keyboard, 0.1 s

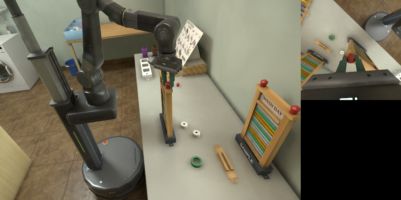R 40 427 648, 0 100 0, -78 0 62, 26. Base. Camera 814, -6 62 78, 100 9 0

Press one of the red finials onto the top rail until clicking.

> a1 f3 x26
